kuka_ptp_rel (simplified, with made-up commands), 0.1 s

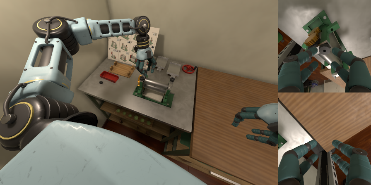R joints 83 73 -68 128 -82 104 -4, 371 -265 214, 0 0 -100, -51 -86 0, 32, tips 19 -24 131, 19 24 131, -19 24 131, -19 -25 131. L joints 105 48 -105 89 -62 82 10, 491 187 180, -15 -28 -95, 89 -46 0, 30, tips 19 23 131, 19 -23 132, -19 -23 131, -19 23 131. Torso joints 713. Base. Head 29 56. Camera 116 34 561, 49 27 -83, 48 -88 0

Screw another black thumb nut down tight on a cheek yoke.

R: GRIP(32.0)
L: PTP_REL {A1 1.66, A2 1.53, A3 -1.51, A4 3.47, A5 -3.39, A6 -3.57, A7 14.47}
